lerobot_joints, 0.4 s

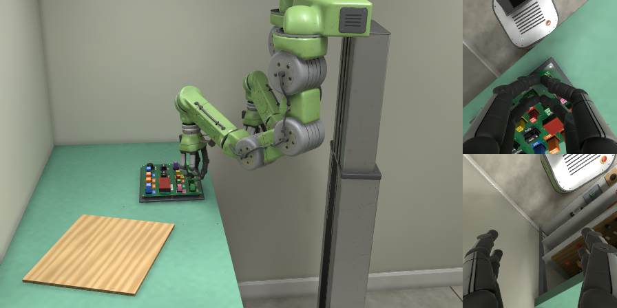R joints 66 -32 42 107 110 160 -17, 191 -440 43, 0 0 -100, 50 87 0, 126, tips 18 -74 147, 18 74 147, -18 74 147, -18 -74 147. L joints -42 -6 53 66 106 165 29, 375 -78 69, -8 5 -100, 49 87 0, 0, tips 18 7 146, 18 -6 146, -18 -6 146, -18 7 146. Torso joints 724. Base. Camera 182 1585 805, 4 -93 -37, -100 -5 2
{"right_j1.pos": 65.9, "right_j2.pos": -32.2, "right_j3.pos": 42.4, "right_j4.pos": 106.9, "right_j5.pos": 109.6, "right_j6.pos": 160.1, "right_j7.pos": -16.7, "right_grip.pos": 100, "right_thumb_x.pos": 18.4, "right_thumb_y.pos": -73.8, "right_thumb_z.pos": 146.7, "right_index_x.pos": 18.4, "right_index_y.pos": 73.7, "right_index_z.pos": 146.7, "right_middle_x.pos": -18.4, "right_middle_y.pos": 73.7, "right_middle_z.pos": 146.7, "right_ring_x.pos": -18.4, "right_ring_y.pos": -73.7, "right_ring_z.pos": 146.7, "left_j1.pos": -42.3, "left_j2.pos": -6.3, "left_j3.pos": 53.0, "left_j4.pos": 66.4, "left_j5.pos": 106.2, "left_j6.pos": 164.8, "left_j7.pos": 28.6, "left_grip.pos": 0, "left_thumb_x.pos": 18.4, "left_thumb_y.pos": 6.6, "left_thumb_z.pos": 146.0, "left_index_x.pos": 18.4, "left_index_y.pos": -6.3, "left_index_z.pos": 146.2, "left_middle_x.pos": -18.4, "left_middle_y.pos": -6.2, "left_middle_z.pos": 145.8, "left_ring_x.pos": -18.4, "left_ring_y.pos": 7.0, "left_ring_z.pos": 145.7, "t1.pos": 724.1, "forward.pos": 0.0, "left.pos": 0.0, "turn_left.pos": 0.0}

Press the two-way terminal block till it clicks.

{"right_j1.pos": 65.9, "right_j2.pos": -31.9, "right_j3.pos": 42.0, "right_j4.pos": 106.9, "right_j5.pos": 109.7, "right_j6.pos": 159.9, "right_j7.pos": -16.5, "right_grip.pos": 100, "right_thumb_x.pos": 18.4, "right_thumb_y.pos": -73.8, "right_thumb_z.pos": 146.7, "right_index_x.pos": 18.4, "right_index_y.pos": 73.6, "right_index_z.pos": 146.7, "right_middle_x.pos": -18.4, "right_middle_y.pos": 73.6, "right_middle_z.pos": 146.7, "right_ring_x.pos": -18.4, "right_ring_y.pos": -73.6, "right_ring_z.pos": 146.7, "left_j1.pos": -40.1, "left_j2.pos": -10.8, "left_j3.pos": 53.4, "left_j4.pos": 69.5, "left_j5.pos": 107.1, "left_j6.pos": 163.7, "left_j7.pos": 27.4, "left_grip.pos": 0, "left_thumb_x.pos": 18.4, "left_thumb_y.pos": 4.1, "left_thumb_z.pos": 144.5, "left_index_x.pos": 18.4, "left_index_y.pos": -2.5, "left_index_z.pos": 144.7, "left_middle_x.pos": -18.4, "left_middle_y.pos": -3.5, "left_middle_z.pos": 145.0, "left_ring_x.pos": -18.4, "left_ring_y.pos": 3.8, "left_ring_z.pos": 144.5, "t1.pos": 724.8, "forward.pos": 0.0, "left.pos": 0.0, "turn_left.pos": 0.0}
